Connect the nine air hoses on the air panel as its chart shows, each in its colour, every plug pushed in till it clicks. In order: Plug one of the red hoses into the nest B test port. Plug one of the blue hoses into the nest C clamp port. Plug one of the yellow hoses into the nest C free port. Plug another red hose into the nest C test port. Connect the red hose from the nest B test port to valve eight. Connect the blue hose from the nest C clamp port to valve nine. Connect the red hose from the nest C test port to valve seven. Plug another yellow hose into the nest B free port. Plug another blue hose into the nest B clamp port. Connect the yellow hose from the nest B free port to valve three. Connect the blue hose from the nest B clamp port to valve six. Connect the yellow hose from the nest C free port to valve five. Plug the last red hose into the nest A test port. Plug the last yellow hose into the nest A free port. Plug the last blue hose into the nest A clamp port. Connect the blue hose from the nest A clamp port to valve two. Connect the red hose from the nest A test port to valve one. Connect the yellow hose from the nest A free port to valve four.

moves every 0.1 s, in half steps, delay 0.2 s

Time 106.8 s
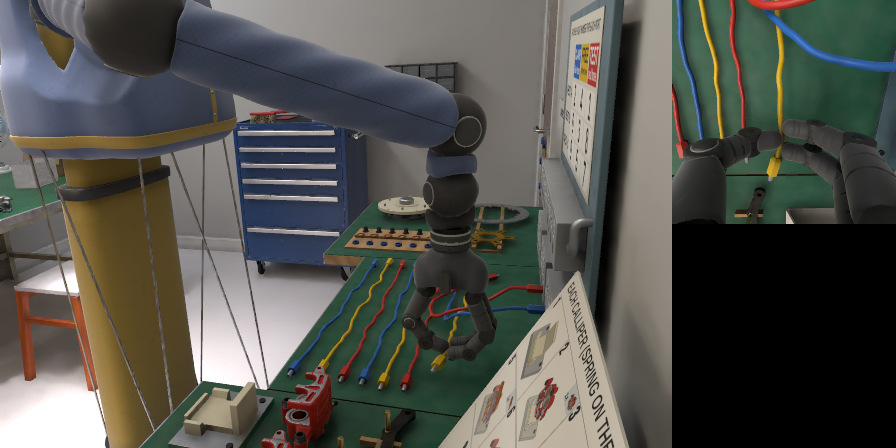C516 R541609441500600500593500463000t500487659i515507661m485508661e442482423

hold
hold
R497496501
hold
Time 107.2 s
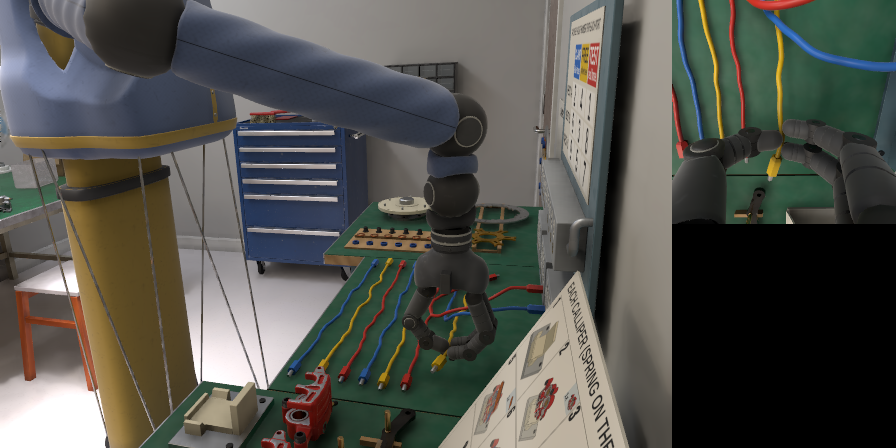C516 R541609441500600500593500463000t500487659i515507661m485508661e442482423

hold
hold
R499496502500490500500
R499494502500478500500
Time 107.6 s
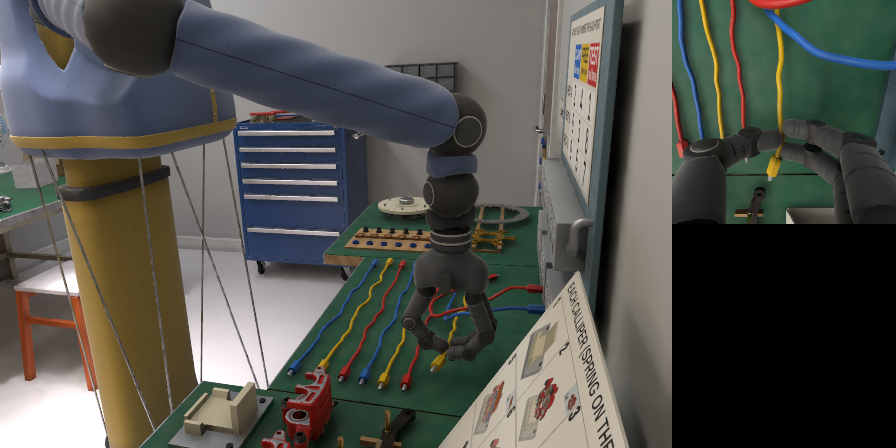C516 R541609441500600500593500463000t500487659i515507661m485508661e442482423

R499492502500462500500
R499490502501446498500
R502486501501438498500
R504482499501434496500e504474499
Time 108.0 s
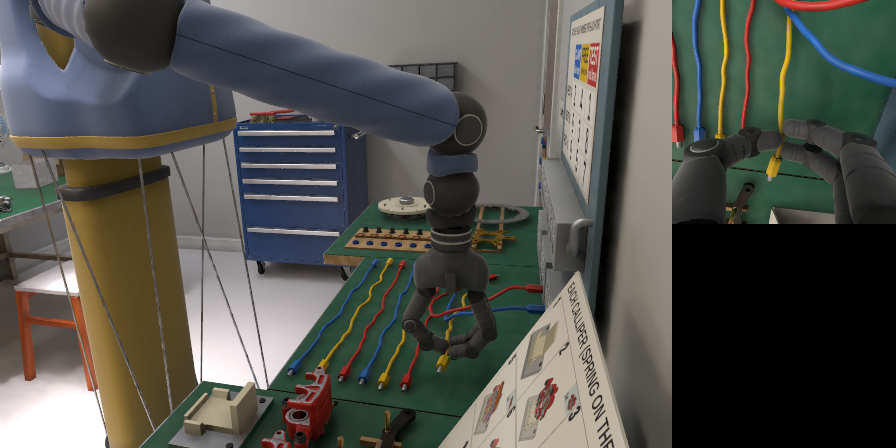C516 R541609441500600501599500489000t500487659i515507661m485508661e442480423

R506480500501434496500
R506476500501434496500
R510476502500434494500
R514476503501432492500e504472499
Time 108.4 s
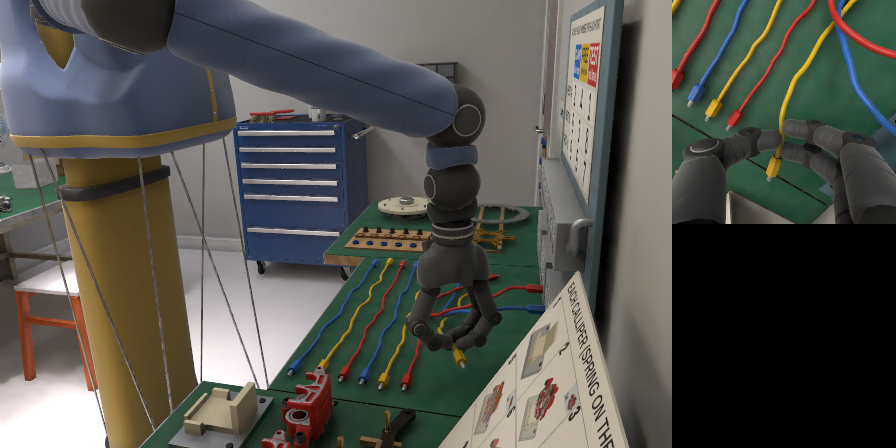C516 R542605440502600502593497537000t500487659i515507661m485507660e443474422

R518476504501432492500
R521476506501434492500
R526476510501434492500
R527478512501434492500
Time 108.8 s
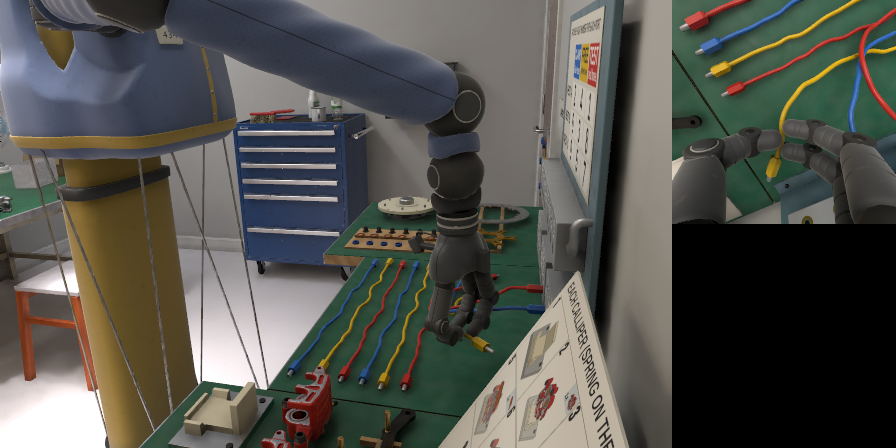C516 R546601441506600505563492577000t500486659i515508661m485507660e443468422

R531480514500436489500e521480512
R529486513500442489500e523484513
R522490510499458491500e520492509
R515496505500474494500
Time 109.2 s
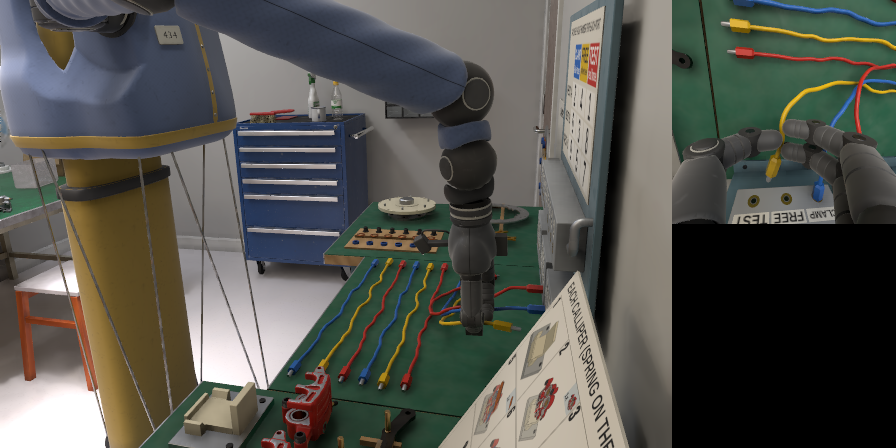C516 R553598443510599510520489597000t500486659i515508661m485507660e447463424

R515500501499488496500
R518500498
R513500500
R504498501500500500500
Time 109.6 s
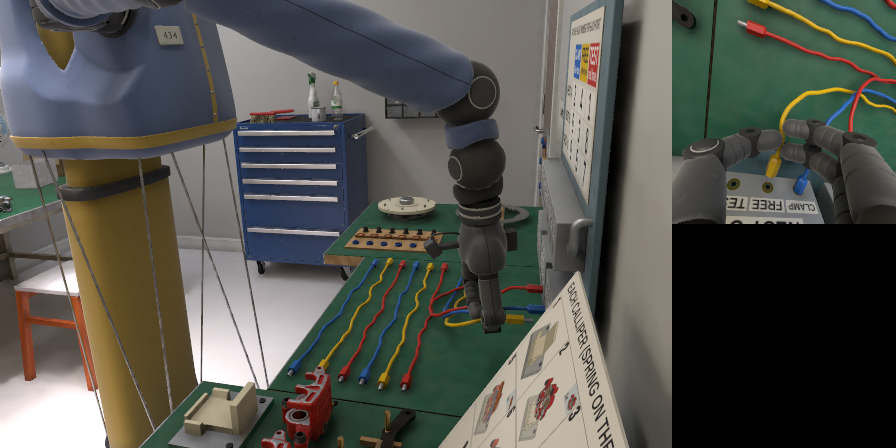C516 R557598443511599511508488599000t500486659i515507661m485507660e449463426

hold
hold
hold
hold
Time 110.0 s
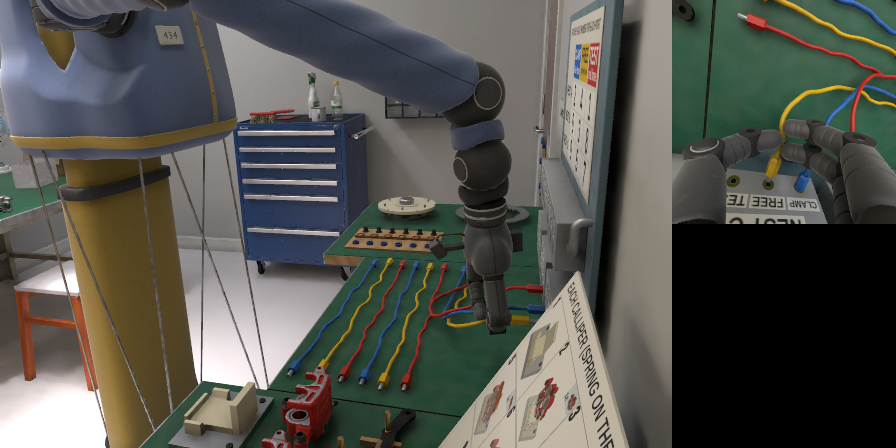C516 R558598443511599511508488599000t500486659i515507661m485507660e450463426

hold
R504498501501494504500
R509500499502490507500
R513498500500492506500
R511498500
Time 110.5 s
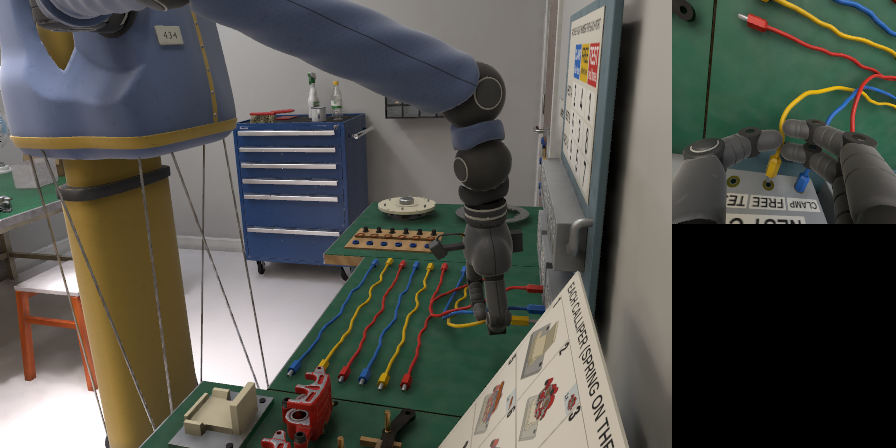C516 R558598443509599512506488599000t500486659i515507661m485507660e453463428

R508496501
R504496501
R504496499
R506496500
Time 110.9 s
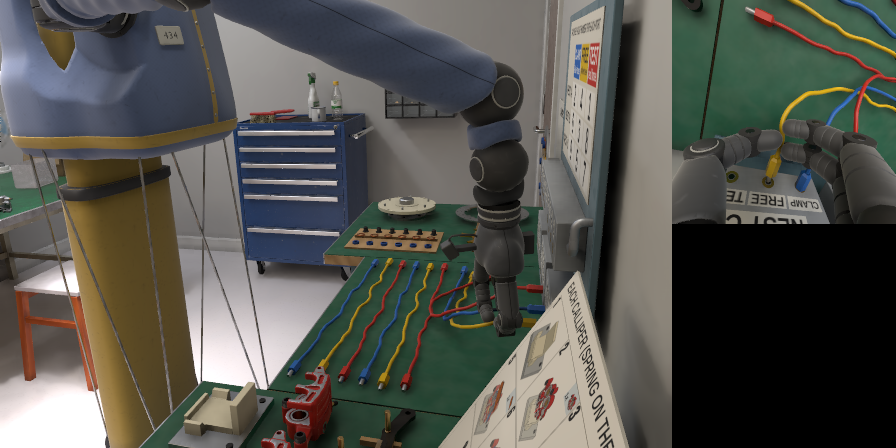C516 R560598442507599512504488599000t500486659i515507661m485507660e456463430

hold
hold
hold
R509496499
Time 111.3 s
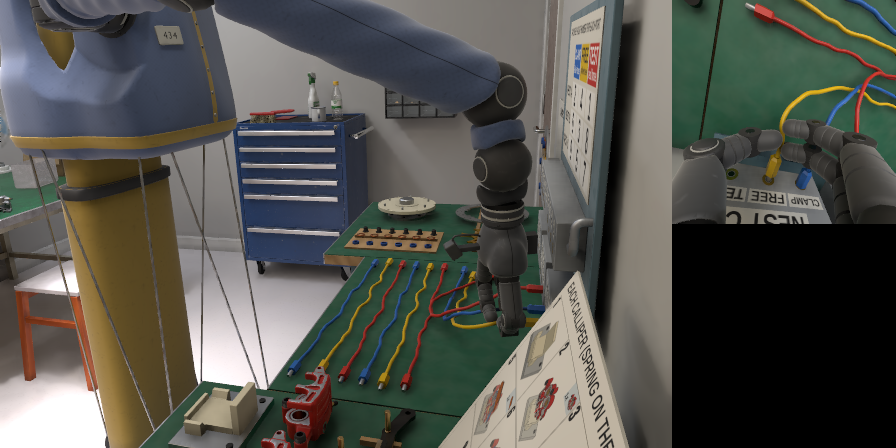C516 R561598442507599512504488599000t500487659i515508661m485507660e457463431

R518496496
R523496496
R524494494
R527494495
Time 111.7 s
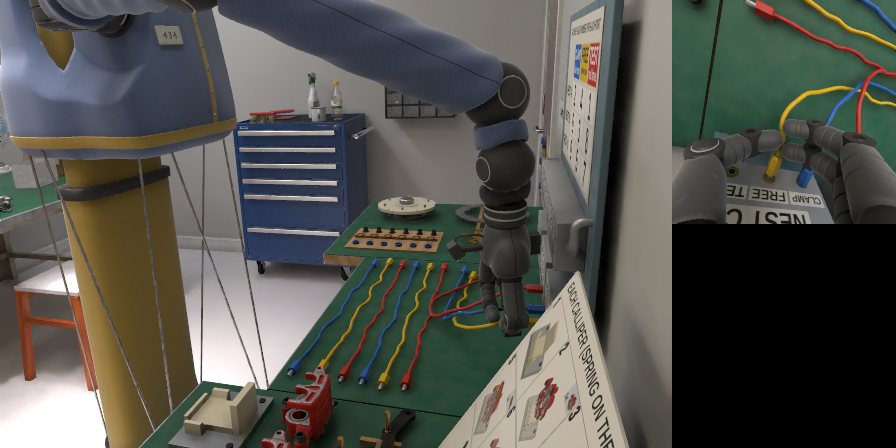C516 R563598441507599512504488599000t500487659i515508661m485507660e459464433

R530494494
R525494494
R518494496
hold
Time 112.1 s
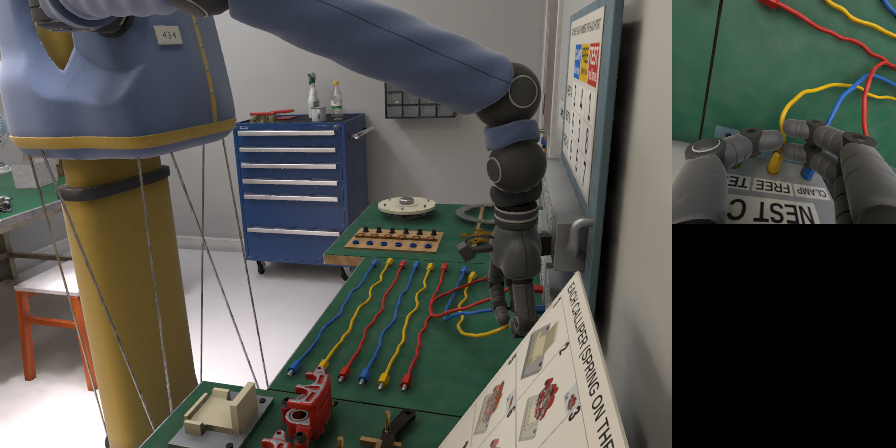C516 R566599440507599512504488599000t500488658i515508661m485509660e462465435

hold
hold
R509494499
R504492501
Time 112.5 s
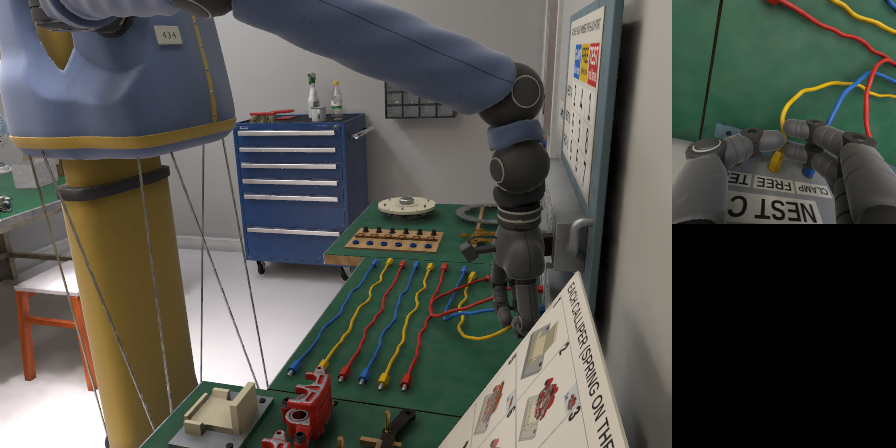C516 R567599440507599512504488599000t500489658i515508661m485509661e462465435

R499492504
R494494504
R492492504
R492492505
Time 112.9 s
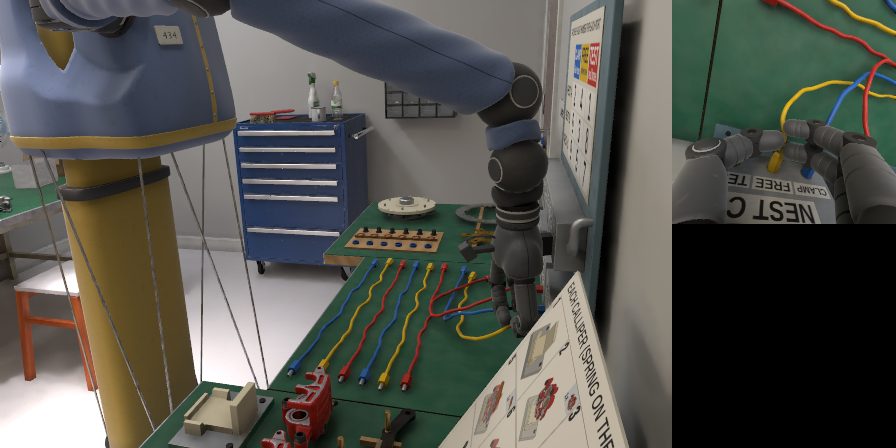C516 R566599441507599512504488599000t500489658i515508661m485508660e460465434

R492494505
R492496505t500502499m500496498
Rt500503498m500495497
Rt500504498
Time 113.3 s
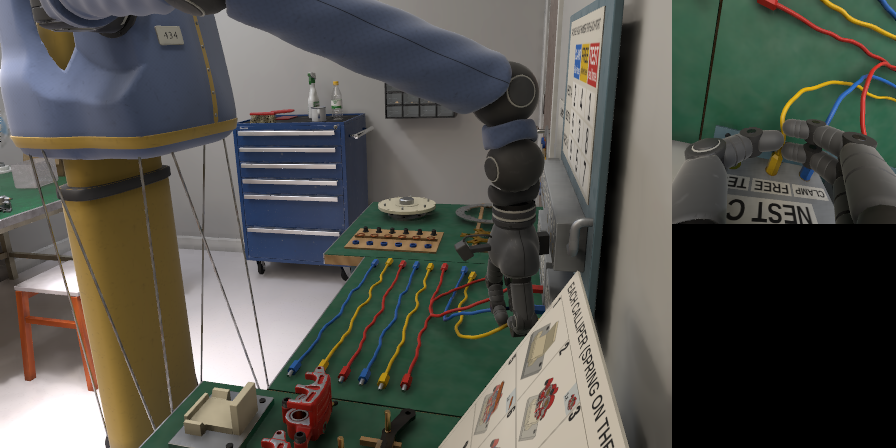C516 R565598441507599512504488599000t500488658i515508661m485508661e459464433

hold
hold
R497494503t500503498i500497497m500497497
R499492502t500495500i500507499m500506499
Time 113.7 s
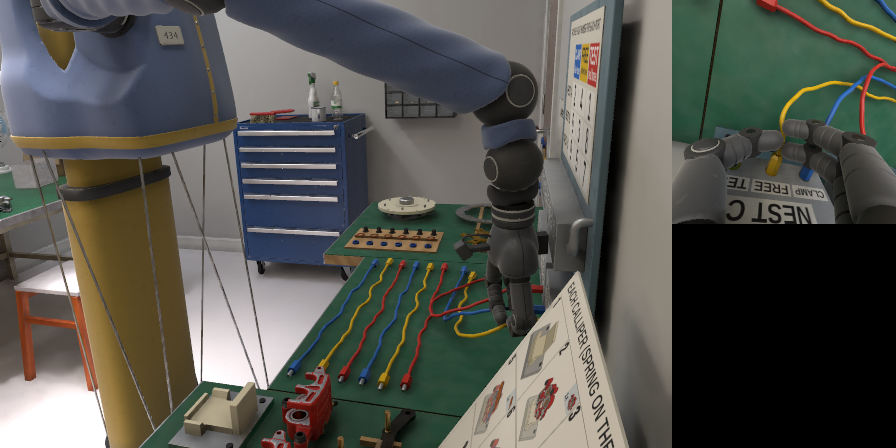C516 R565598441507599512504488599000t500488658i515507661m485508661e459464433

R497488501t500486500i500517499m500516499
R495482502t500484501i500519500m500519500
R491476501
R489470502500502500500
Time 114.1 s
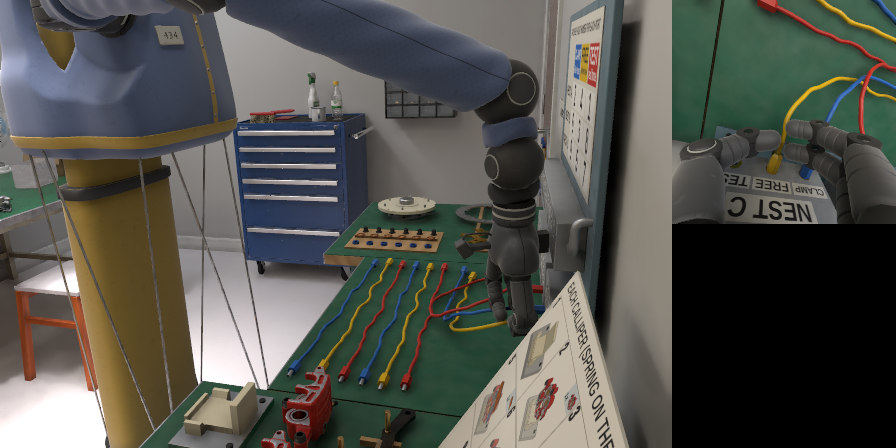C516 R565597440507599512504488599016t500479658i515518660m485517660e458463432

R480462503502508501500
R469456504501516503500
R462468505500536506500
R457488508501554509500e475508482
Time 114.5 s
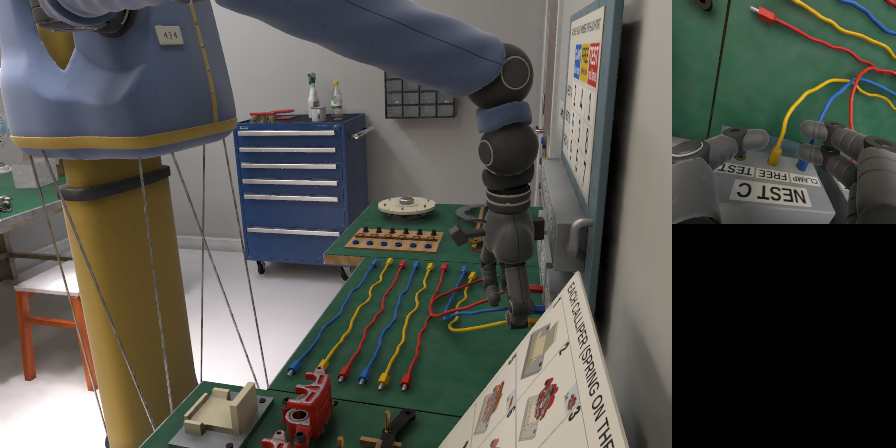C516 R561590441507599512508487599035t500470659i515528660m485528660e453459428

R454508511500564511500
R452512510500566511500
R449514511501564509500
R447516511499564508500
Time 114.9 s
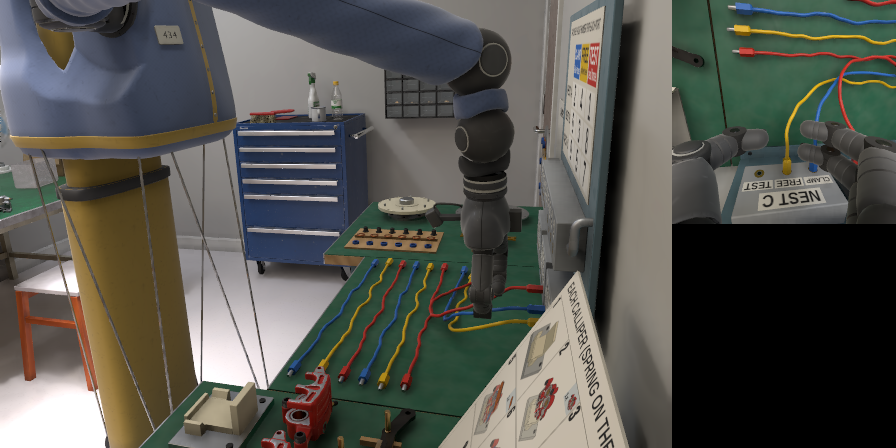C516 R552589442506599509547489588035t500470659i515528660m485528660e446462423

R448516513499566508500e473526486
R448520513499566508500e473524488
R453522513498564506500
R455526513498564506500
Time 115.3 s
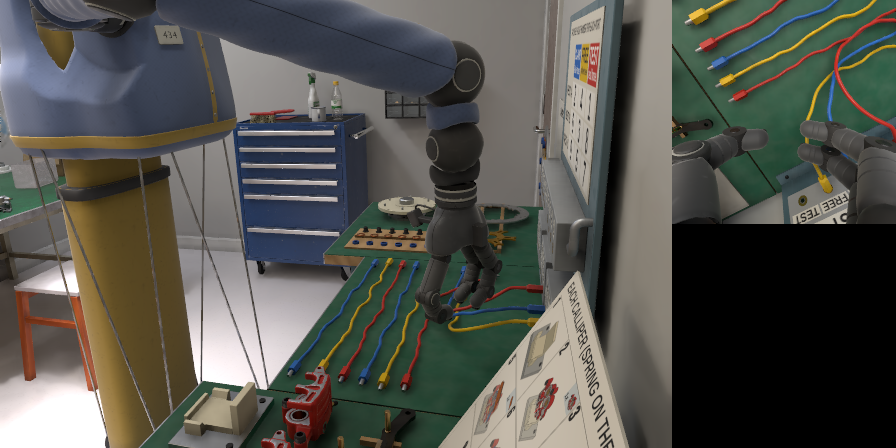C516 R541593443504600506583494555035t500470659i515528660m485528660e438467419

R457530514498566506500
R459532513498566506500
R463532514498562506500e488530498
R467530516499556504500
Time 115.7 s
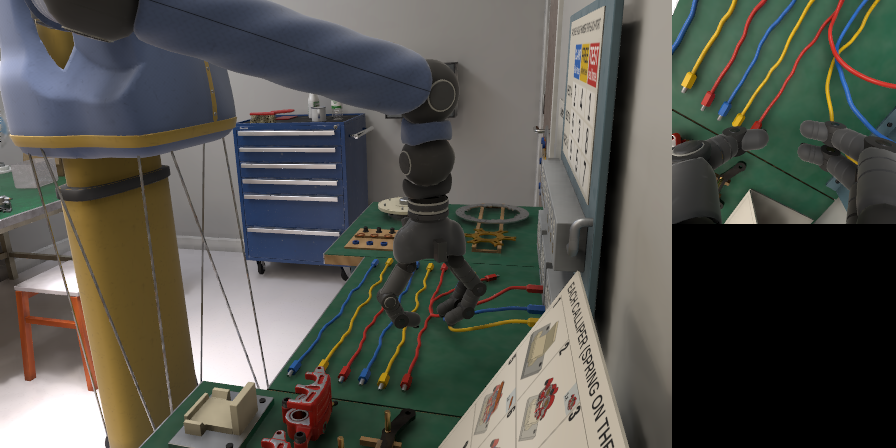C516 R532600445502600503600498510035t500470659i515528660m485528660e432475417

R477520511497542503500
R485512507497526501500
R492504505500512500500
R497500503500504500500
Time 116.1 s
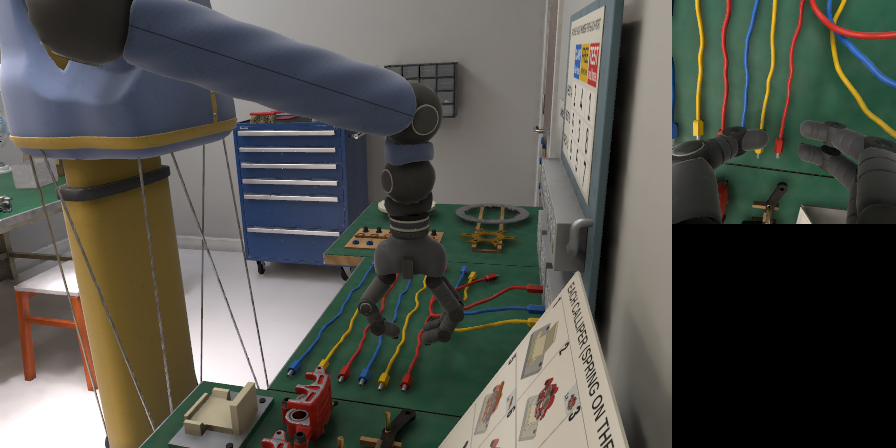C516 R526606447500600501596500473035t500470659i515528660m485528660e430479416

hold
hold
hold
R499504502t500506500i500496500m500495500
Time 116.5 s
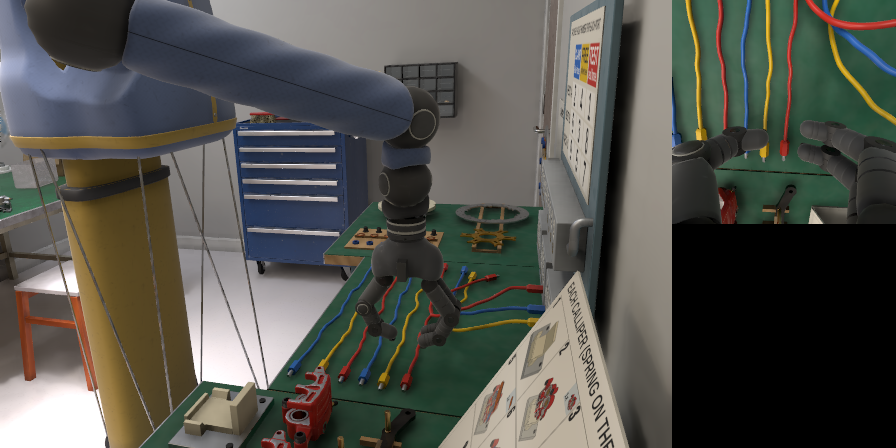C516 R525606448500600501595500470035t500470659i515528660m485528660e430479416

R500512500497502501500t500507500i500490500m500490500
R501524498i500495500m500495500
R501530498496502501500i500495500m500495500
R501534498495502502500t500502500i500496500m500497500
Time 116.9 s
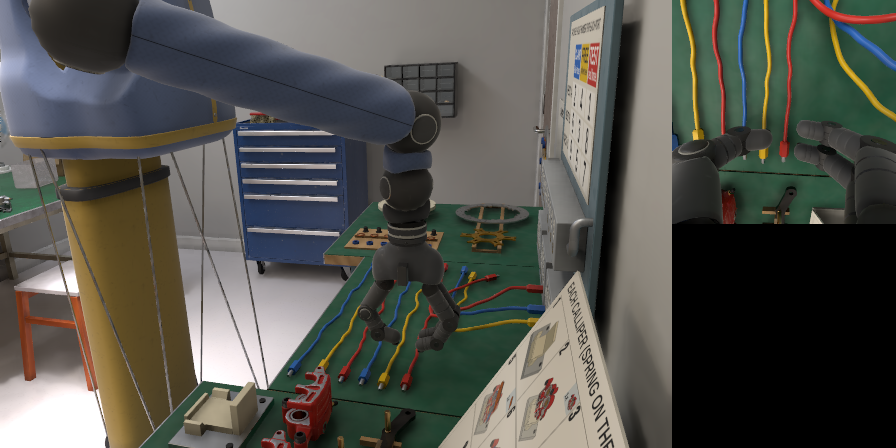C516 R525609447500600500595500469022t500476659i515521660m485521660e431481417

R501534498496502501500t500502500m500497500
R501530498t500504500e512516509
R498524499498502499500t500502498i500497499m500497499
R499516502t500502500i500500499m500499500
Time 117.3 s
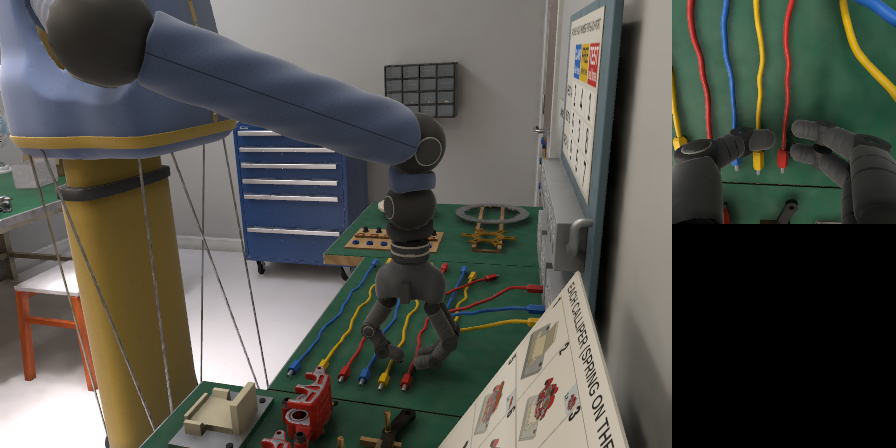C516 R525617446499600497595500468016t500479659i515517660m485518660e434485419

R499510504t500501500i500501500
hold
hold
R499502504t500505500i500495500m500495500
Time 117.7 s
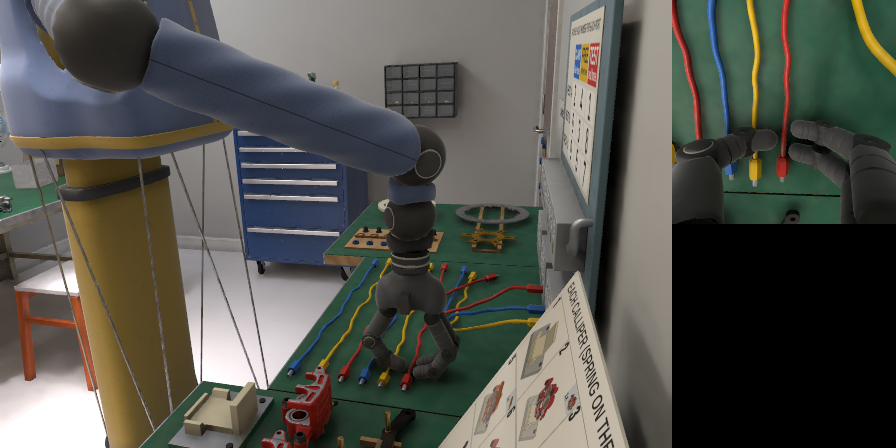C516 R526620446498600497595500467014t500481659i515518660m485517660e434486420

hold
Rt500501500m500495500
R501502503t500499500i500495500m500495500
Ri500495500m500495500
Rm500495500
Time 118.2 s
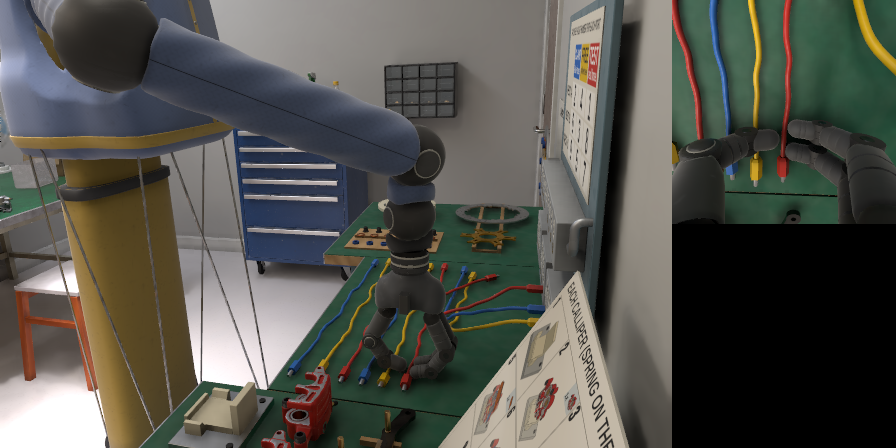C516 R525620446498600497595500467008t500482659i515513660m485512660e435486420

R499502504i500495500m500495500
Ri500495500m500495500
Rm500496500
Rt500502500i500499500m500499499
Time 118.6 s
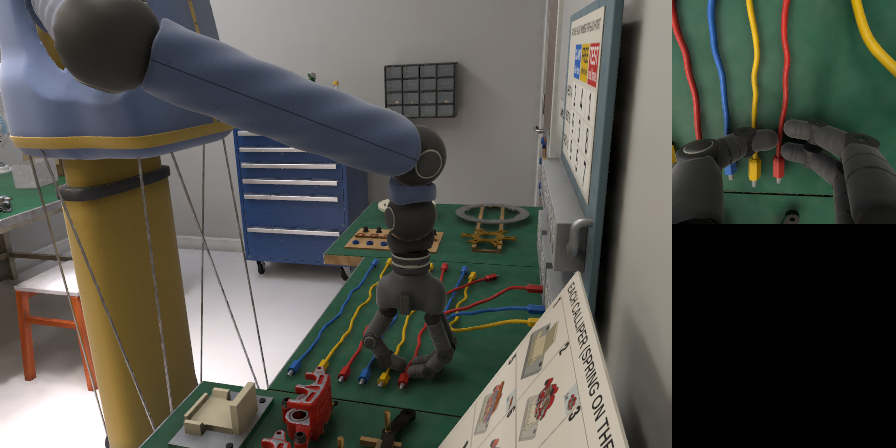C516 R526620446499600497595500467003t500481659i515508660m485506660e435486420

Rt500504499i500499499m500498498
Rt500506498i500497499m500497498
R499498504t500507497i500496498m500495497
R499492504
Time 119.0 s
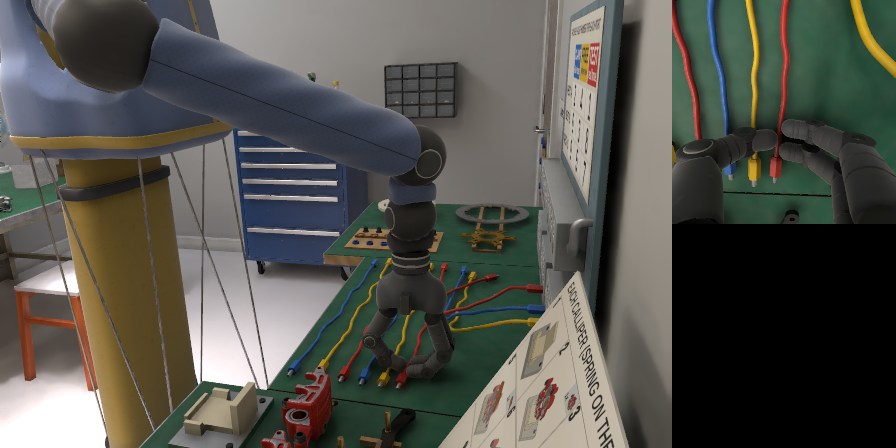C516 R526620446499600497595500467002t500482659i515507660m485505660e434486420

R499480504501500498500
R499468502503500499500t500506498
R499460502503500499500m500495498
R499456502503500499500
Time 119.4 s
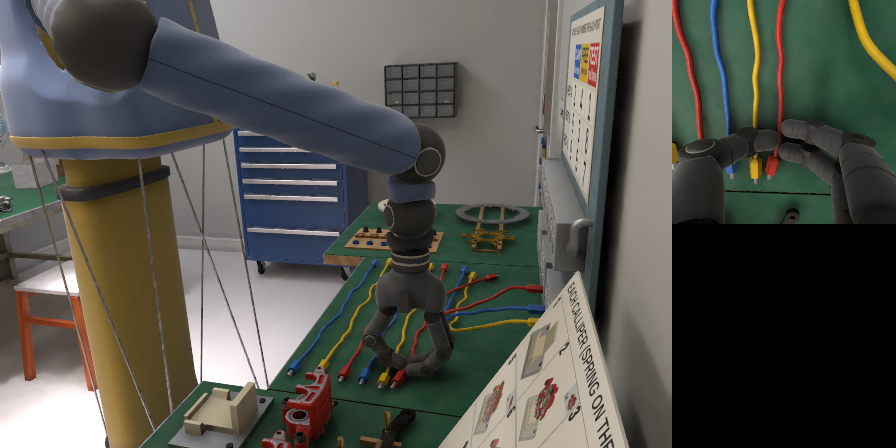C516 R526618446499600497595500467000t500483658i515506660m485505660e433485419

R499462502503500499500i500496498
R499472502
R499484502t500506497
hold
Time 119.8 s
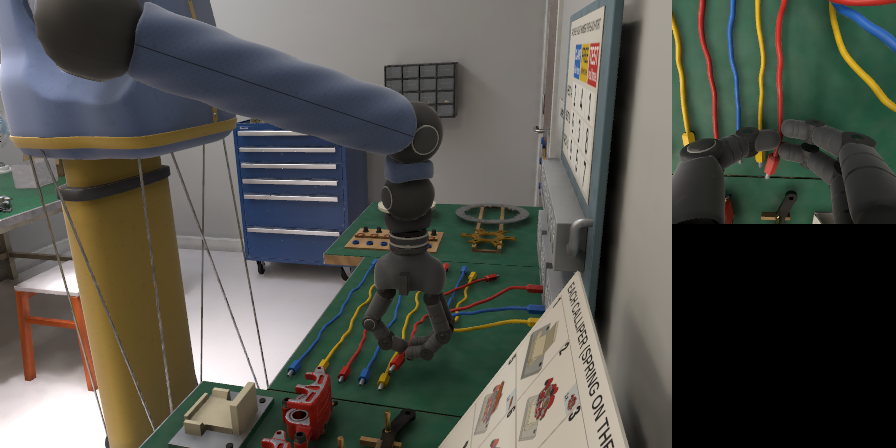C516 R526610446500600499595500467000t500484659i515506660m485505661e431481417

hold
Ri500495498
hold
Rm500494497
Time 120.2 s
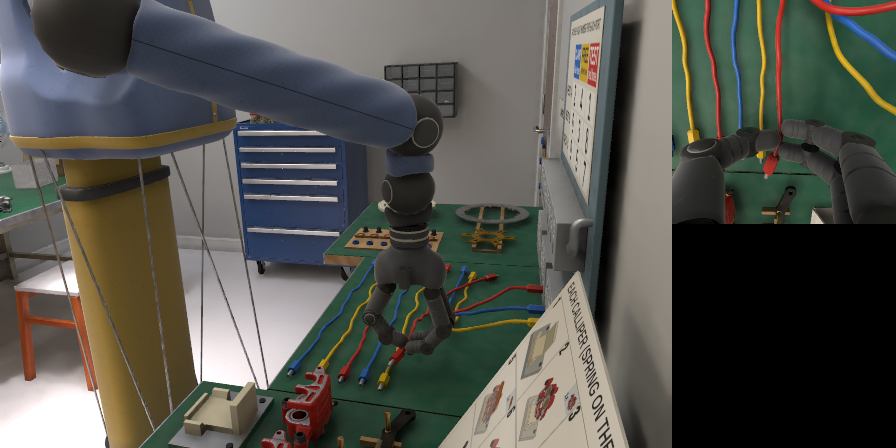C516 R526609446500600499595500467000t500484659i515506660m485505661e431481417

hold
R499496502500492500500e506494502
R499494502500480500500
R502490501501462498500
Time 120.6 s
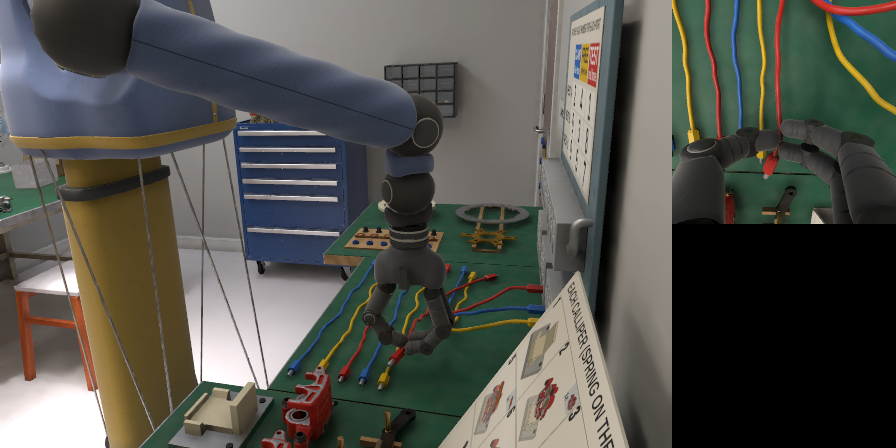C516 R526609446500600500595500468000t500484659i515505660m485504661e431480417

R503488499501448498500
R506484496501438498500
R511482493501434496500e511476500
R517480489501432496500
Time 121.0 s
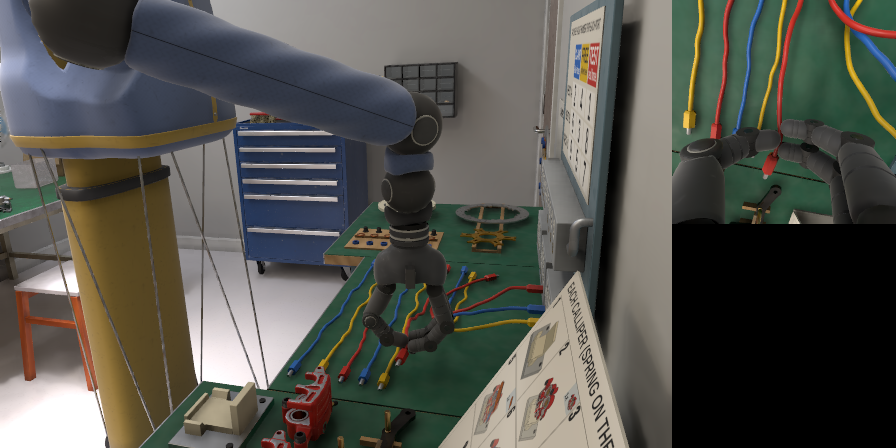C516 R526608445501600500600499498000t500484659i515505660m485504661e431477417

R520476486502432494500
R523474483502434494500
R527474480500434494500e511474504
R531474479501432492500e515472505
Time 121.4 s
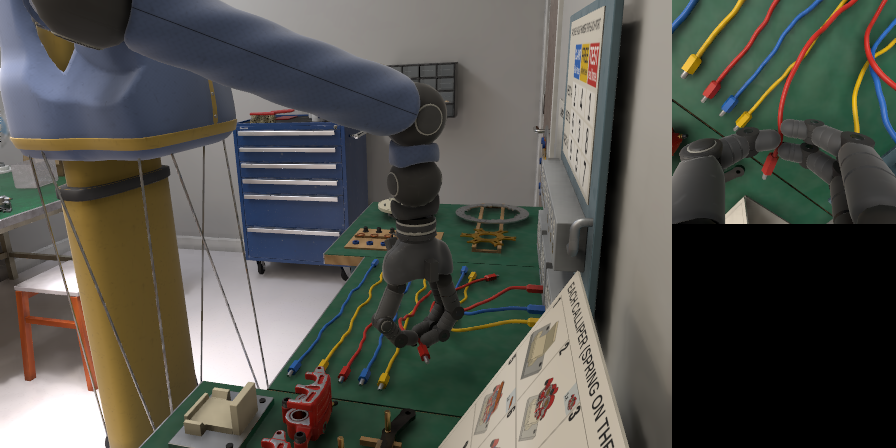C516 R530604442503600503588496547000t500484659i515505660m485504660e432472416

R535474479500432489500e513474505
R542478479500434489500
R549478477500434489500
R552484481498436489500
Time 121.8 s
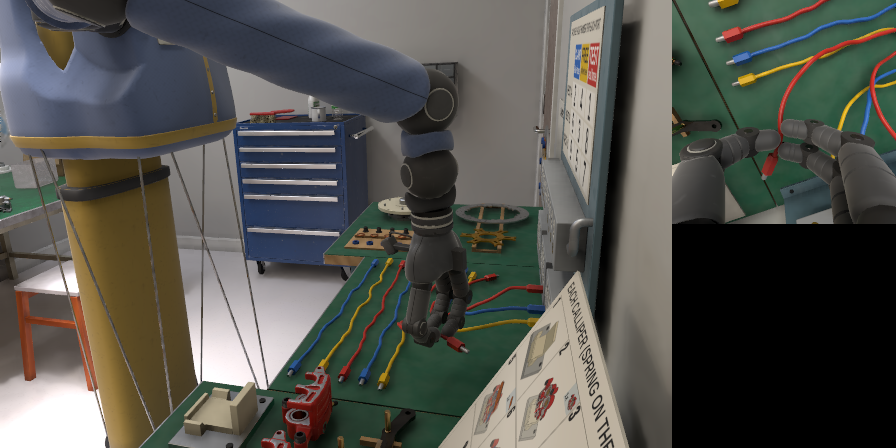C516 R538599438507600506554491584000t500484659i515505660m485504660e435465417

R554492486498442487500
R541496492498456489500e531496515
R525500494498472493500
R518500496499486496500
